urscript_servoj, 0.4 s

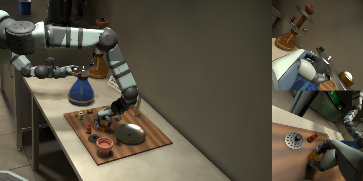R joints 101 50 -32 77 -58 -41 -118, 279 -470 30, 0 -1 -100, 0 100 -1, 22, tips 13 21 104, 21 56 105, 5 56 105, -8 34 50. L joints 62 -3 53 69 -49 21 -16, 467 -236 156, -1 -100 1, -100 1 -1, 50, tips 14 -6 105, 18 -69 105, 4 -69 105, -10 -67 102. Torso joints 725. Base. Camera -751 -937 834, 84 28 -46, 39 -91 15
servoj([1.7620, 0.8718, -0.5556, 1.3521, -1.0132, -0.7113, -2.0549]) # right
rq_move(184) # right
set_thumb([0.013, 0.021, 0.104]) # right
set_index([0.021, 0.056, 0.105]) # right
set_middle([0.005, 0.056, 0.105]) # right
set_ring([-0.008, 0.034, 0.050]) # right
servoj([1.0849, -0.0524, 0.9247, 1.2098, -0.8470, 0.3749, -0.2870]) # left
rq_move(96) # left
set_thumb([0.014, -0.006, 0.105]) # left
set_index([0.018, -0.069, 0.105]) # left
set_middle([0.004, -0.069, 0.105]) # left
set_ring([-0.010, -0.067, 0.102]) # left
set_torso([0.725])
set_base([0.000, 0.000, 0.0000])

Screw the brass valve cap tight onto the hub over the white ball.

servoj([1.9013, 0.6722, -0.7166, 1.5032, -1.0692, -0.7434, -2.1356]) # right
rq_move(231) # right
set_thumb([0.015, 0.043, 0.097]) # right
set_index([0.019, 0.044, 0.102]) # right
set_middle([0.005, 0.045, 0.101]) # right
set_ring([-0.008, 0.035, 0.048]) # right
servoj([1.0815, -0.0512, 0.9237, 1.2000, -0.8329, 0.3715, -0.2772]) # left
rq_move(142) # left
set_thumb([0.012, -0.043, 0.096]) # left
set_index([0.017, -0.049, 0.101]) # left
set_middle([0.004, -0.058, 0.103]) # left
set_ring([-0.010, -0.062, 0.101]) # left
